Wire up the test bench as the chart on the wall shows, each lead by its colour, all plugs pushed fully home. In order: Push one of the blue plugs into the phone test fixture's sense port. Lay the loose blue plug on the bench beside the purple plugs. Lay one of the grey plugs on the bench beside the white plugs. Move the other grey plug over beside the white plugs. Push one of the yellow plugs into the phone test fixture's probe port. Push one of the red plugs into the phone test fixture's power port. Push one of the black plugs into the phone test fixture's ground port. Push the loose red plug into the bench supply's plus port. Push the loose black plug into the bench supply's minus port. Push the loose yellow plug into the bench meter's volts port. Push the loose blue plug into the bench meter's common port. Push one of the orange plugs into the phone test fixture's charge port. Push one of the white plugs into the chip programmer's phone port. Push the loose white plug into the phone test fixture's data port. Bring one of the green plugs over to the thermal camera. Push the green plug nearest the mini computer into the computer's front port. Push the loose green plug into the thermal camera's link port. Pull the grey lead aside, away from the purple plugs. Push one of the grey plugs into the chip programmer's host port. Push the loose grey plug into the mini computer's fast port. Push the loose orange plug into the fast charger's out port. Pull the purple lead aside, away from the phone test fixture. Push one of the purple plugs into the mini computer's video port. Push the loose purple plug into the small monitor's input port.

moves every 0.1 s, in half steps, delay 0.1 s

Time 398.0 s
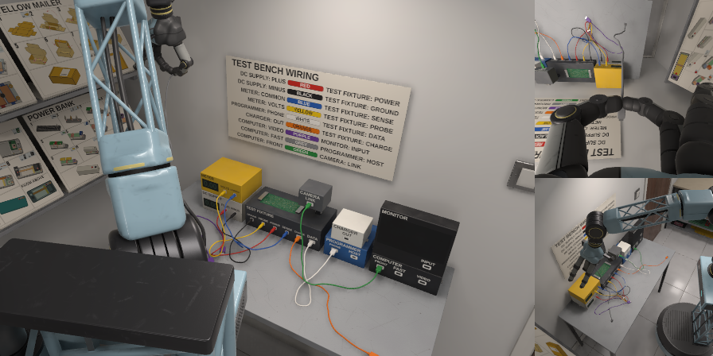C531 R430596560504598518413494549000t500487658i530619662m500506660r470626655e437507434

hold
hold
hold
hold
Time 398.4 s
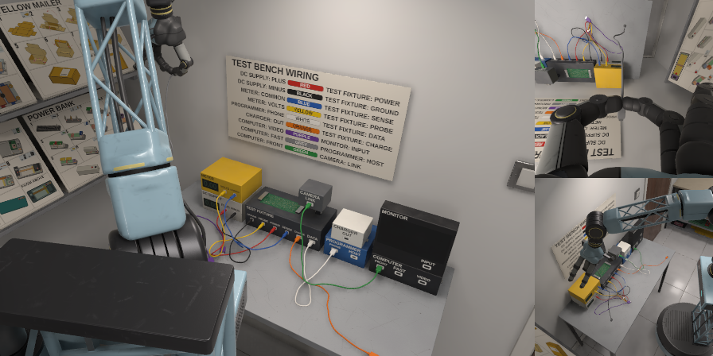C531 R430596560504598518413494549000t500487658i530619662m500506660r470626655e437507434

hold
hold
hold
hold
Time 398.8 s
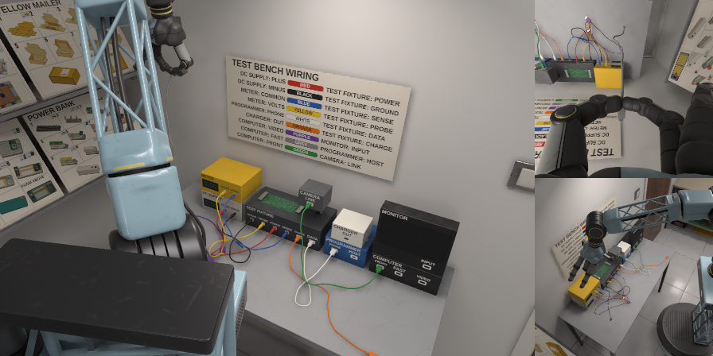C531 R430596560504598518413494549000t500487658i530619662m500506660r470626655e437507434

hold
hold
hold
hold
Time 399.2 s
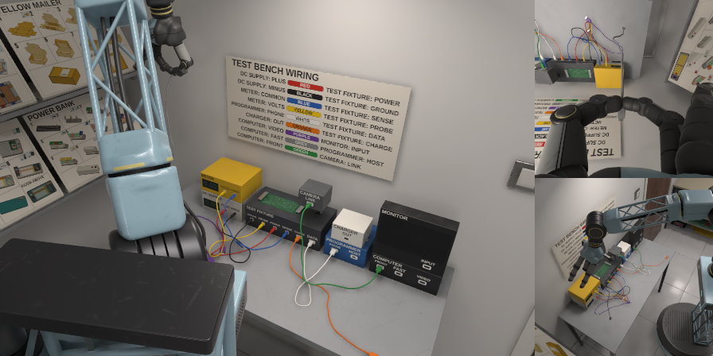C531 R430596560504598518413494549000t500487658i530619662m500506660r470626655e437507434

hold
hold
hold
hold
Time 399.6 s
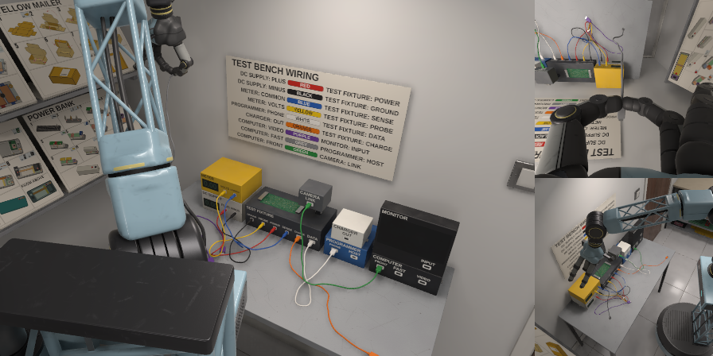C531 R430596560504598518413494549000t500487658i530619662m500506660r470626655e437507434

hold
hold
hold
hold
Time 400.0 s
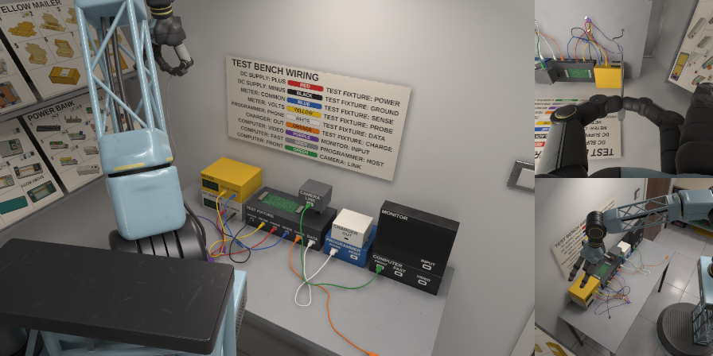C531 R430596560504598518413494549000t500487658i530619662m500506660r470626655e437507434

Rr500499501
hold
hold
hold
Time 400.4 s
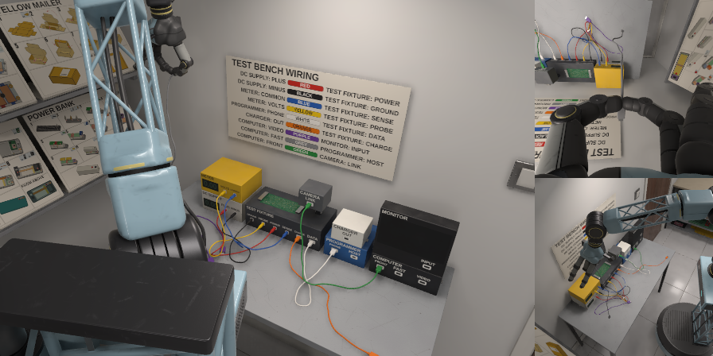C531 R430596560504598518413494549000t500487658i530619662m500506660r470625656e437507434

hold
hold
hold
hold
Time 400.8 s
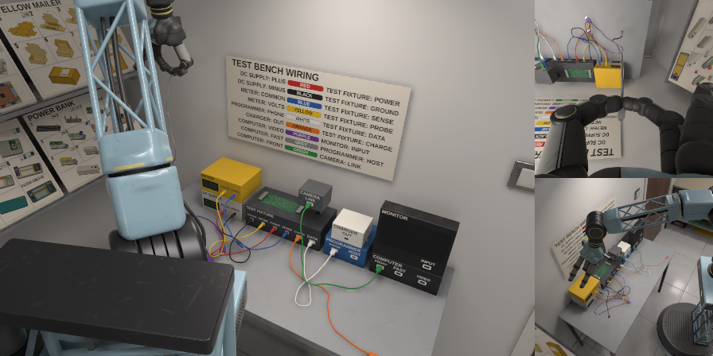C531 R430596560504598518413494549000t500487658i530619662m500506660r470625656e437507434

hold
hold
hold
hold
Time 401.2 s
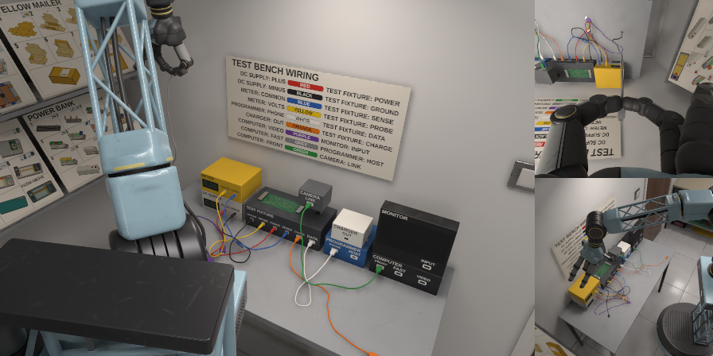C531 R430596560504598518413494549000t500487658i530619662m500506660r470625656e437507434

hold
hold
hold
hold
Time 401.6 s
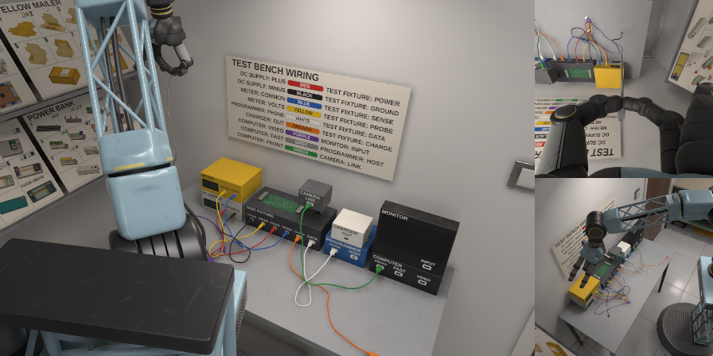C531 R430596560504598518413494549000t500487658i530619662m500506660r470625656e437507434

hold
hold
hold
hold
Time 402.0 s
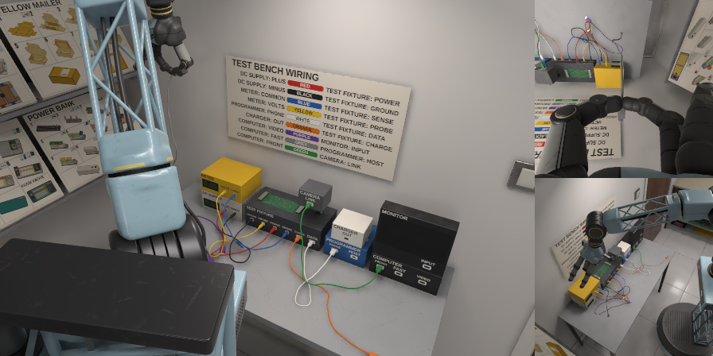C531 R430596560504598518413494549000t500487658i530619662m500506660r470625656e437507434

hold
hold
hold
hold
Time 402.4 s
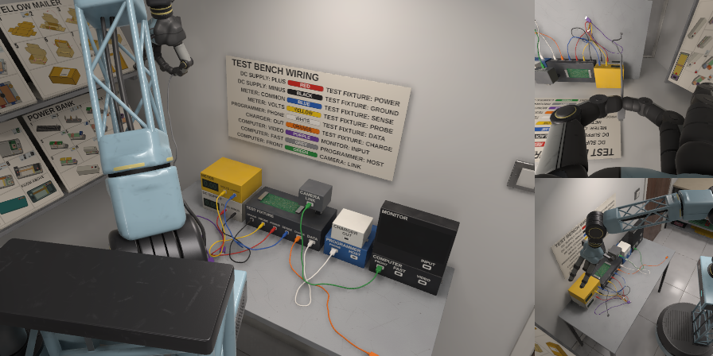C531 R430596560504598518413494549000t500487658i530619662m500506660r470625656e437507434

hold
hold
hold
hold
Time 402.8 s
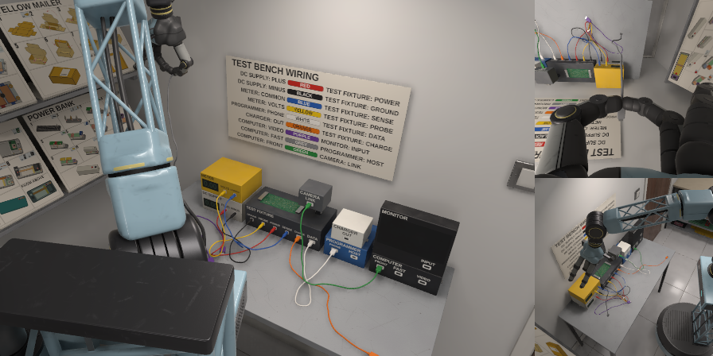C531 R430596560504598518413494549000t500487658i530619662m500506660r470625656e437507434

hold
hold
hold
hold
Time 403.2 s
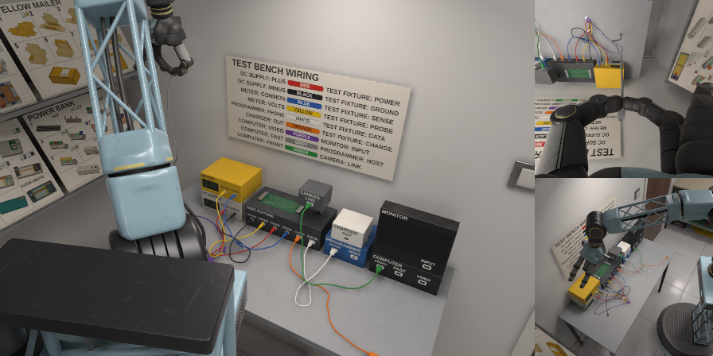C531 R430596560504598518413494549000t500487658i530619662m500506660r470625656e437507434

hold
hold
R506500490
R512498482
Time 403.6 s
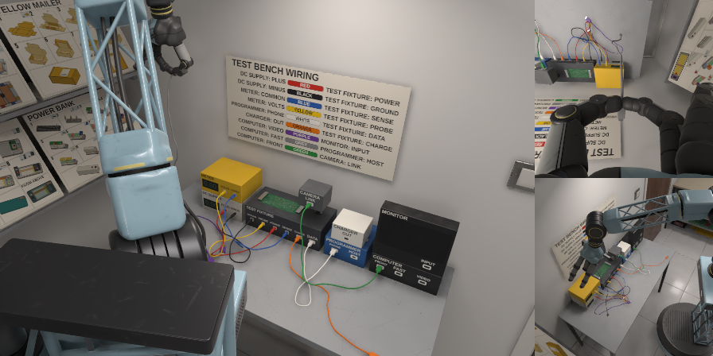C531 R430596560504598518413494549000t500487658i530619662m500506660r470625656e437507434

R521496471
R527494463
R535496453
R544494443
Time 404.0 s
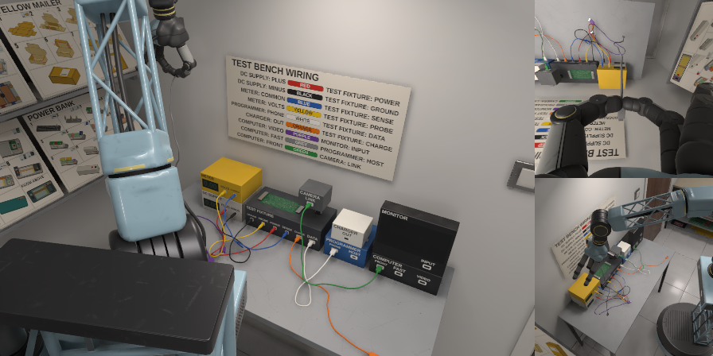C531 R435595553504598518413494549000t500487658i530619662m500506660r470625656e440503427

R552494435
R560494428
R572496420
R582496414
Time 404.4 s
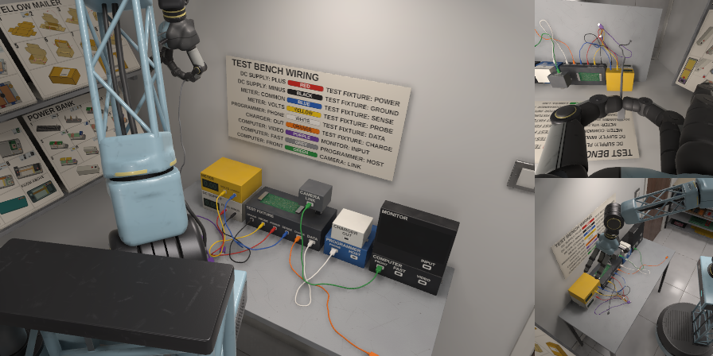C531 R447594539504598519413494549000t500487658i530619662m500506660r470625656e447496413

R593496406
R601498403
R603504405
R600508411
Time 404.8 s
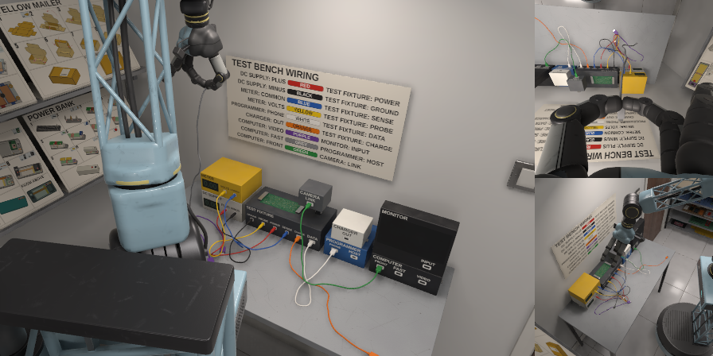C531 R467594519503598519413494549000t500487658i530619662m500506660r470625656e457491396

R596516419
R592522426
R584528438
R575532446
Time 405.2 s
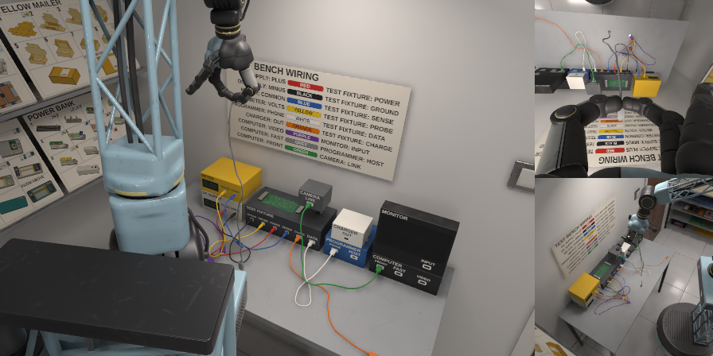C531 R484598505503598519413493548000t500487658i530619662m500506660r470625656e462489385

R567538456
R559544460498502498500
R551550465
R545556469
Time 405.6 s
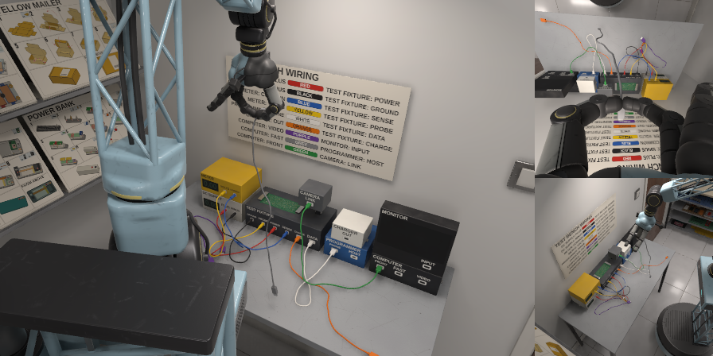C531 R497606496503598518413494549000t500487658i530619662m500506660r470625656e464489383

R539562471
R537568471
R537572469
R539574465
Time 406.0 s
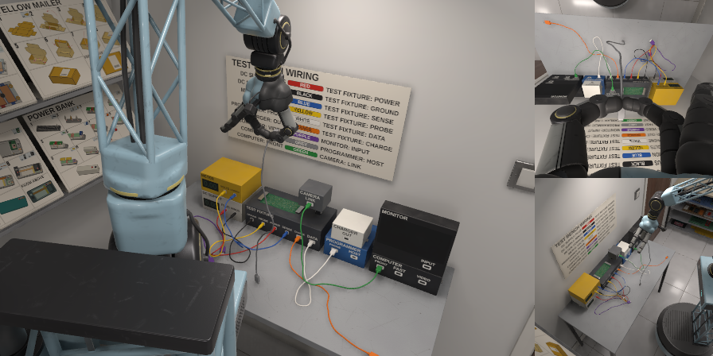C531 R507621489504598517413494549000t500487658i530619662m500506660r470625656e464490389

R543576461
R549576455e501508544
R557580450
R561582448
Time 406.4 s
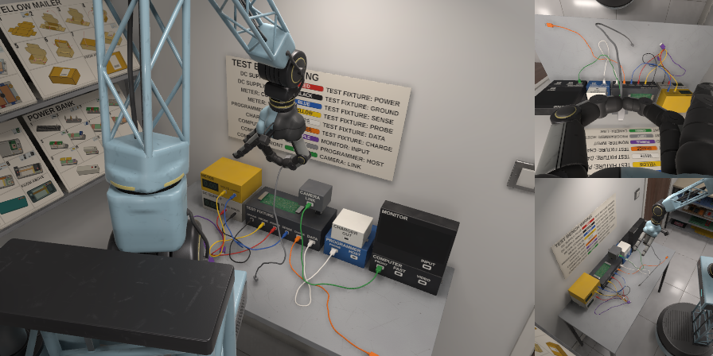C531 R515635482503598518413494549000t500487658i530619662m500506660r470625656e465491398

R565578452
R563572456
R559568460
R559566464500500498500e542522559
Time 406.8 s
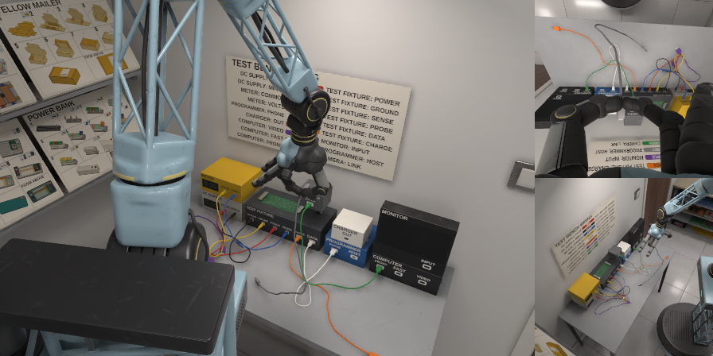C531 R528651472503598518413494549000t500487658i530619662m500506660r470625656e472495410

R561564468
R561564470
R563566472
R563566476
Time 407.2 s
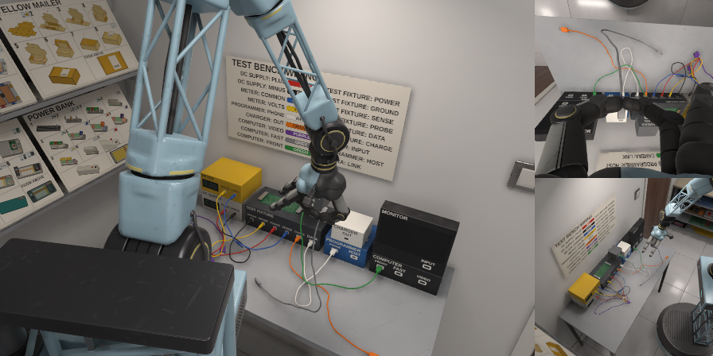C531 R542666465503598518413494549000t500487658i530619662m500506660r470625656e485501421

R564572484
R568582492500500498500
R572590502
R570594518e601572547
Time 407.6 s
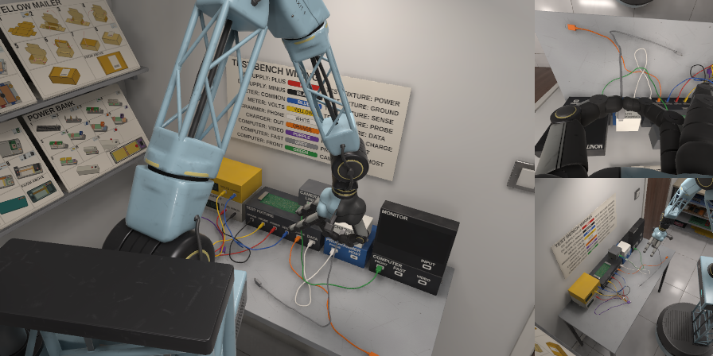C531 R556683464504598517413495549000t500487658i530619662m500506660r470625656e505511430

R563596532500498500500e597578547
R551596545e597580535
R543594553498496500500e595578521
R532588559500496500500e584578518
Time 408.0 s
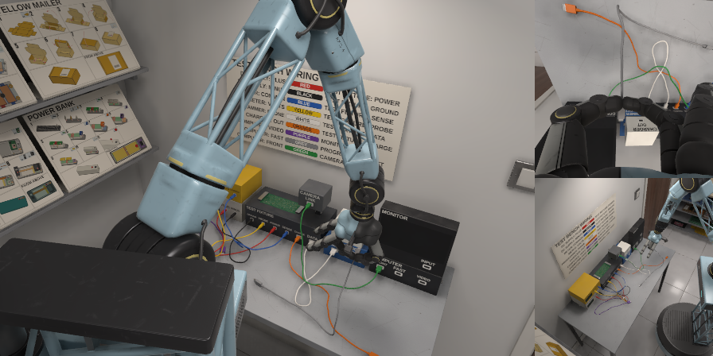C531 R566701470503599516413494548000t500487658i530619662m500506661r470625656e524528439

R524582565500496500500e563576528
R516578566500496498500e539576543
R508574566500494498500e523572551
R500566564500494500500e509566552
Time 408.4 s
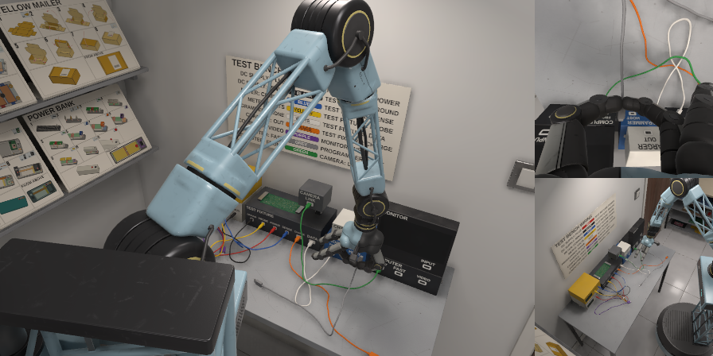C531 R570718483502599515411495545000t500487658i530619662m500506660r470625656e532544448

R494556560500496500500e501558550
R491548552500496500500e495550544
R489542542500494500500
R491536532
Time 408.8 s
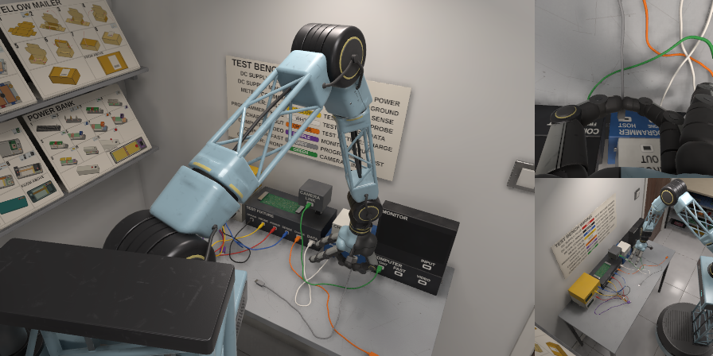C531 R569729494500599514410494542000t500487658i530619662m500506660r470625656e532555457

R491530524500498500500
R496524514500498498500
R500520508
R502514504
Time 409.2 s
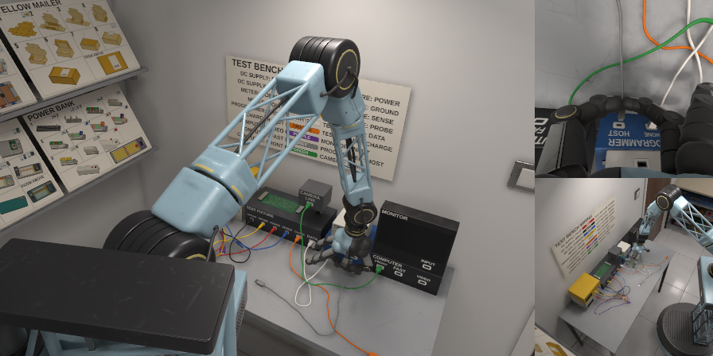C531 R568736498500599514409495541000t500487658i530619662m500506660r470625656e532560461

R502508502
R500504502
hold
hold
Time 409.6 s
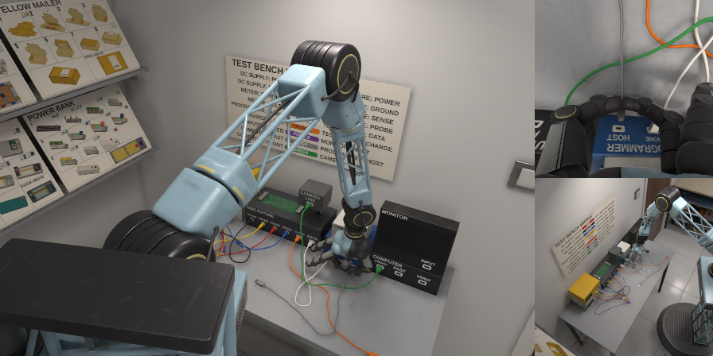C531 R568737499501599514409495540000t500487658i530619662m500506660r470625656e532562461

hold
hold
R506500508504500502500
R514502516506500504500
R517504522508500506500
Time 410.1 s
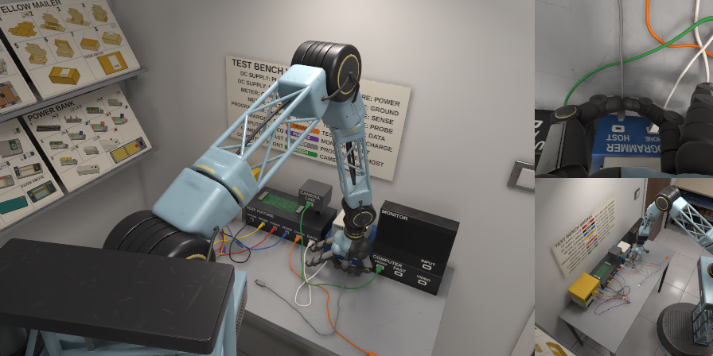C531 R569737500500599516409494541000t500487658i530619662m500506660r470625656e535562459

R515504522510500506500
R512502516
R506502508
R500504508
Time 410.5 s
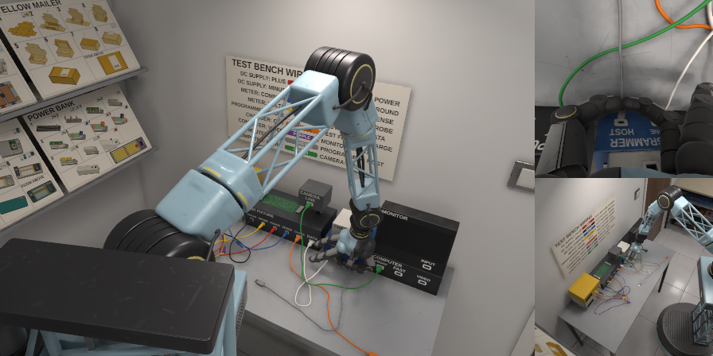C531 R572738504497598520409489540000t500487658i530619662m500506660r470625656e539564457

R500504506
R502502506
R504500508
R502496508
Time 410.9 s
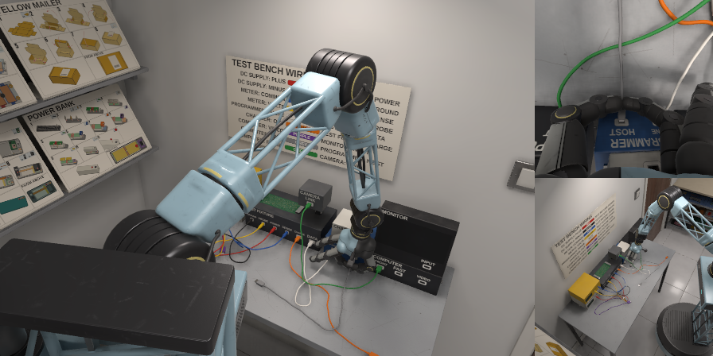C531 R572739504497598520409488540000t500487658i530619662m500506660r470625656e540565457

R500490506
R500488506
R500488506
R500488506
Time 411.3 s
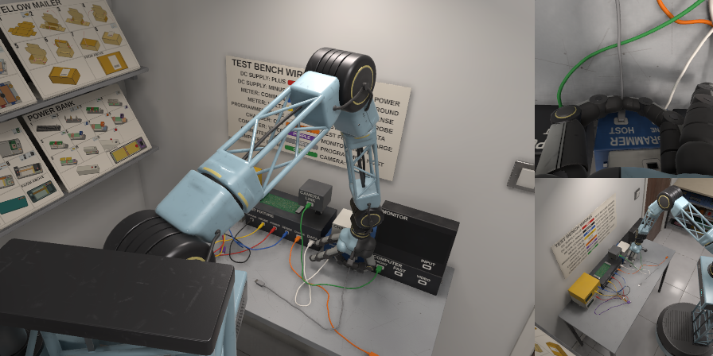C531 R571738504496598520409488540000t500487658i530619662m500506661r470625656e539564457

R500486508
R502486510
R504488510
R506490510
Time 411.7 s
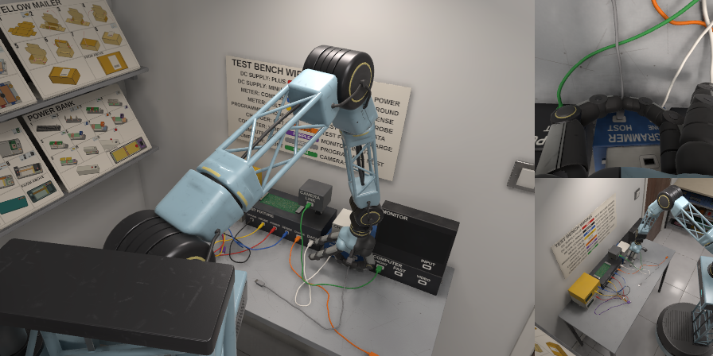C531 R571736505496598520409488540000t500486659i530619662m500506661r470625656e538563457

hold
hold
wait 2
R508490512
R510486514
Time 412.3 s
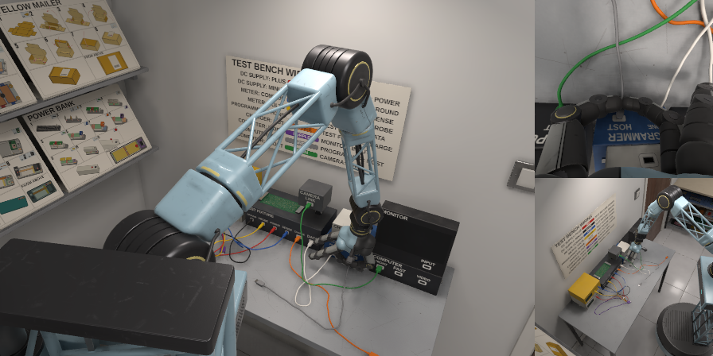C531 R571736505496598519409488540000t500486659i530619662m500506661r470625656e538563457

R512486518
R511486520
hold
R508488514
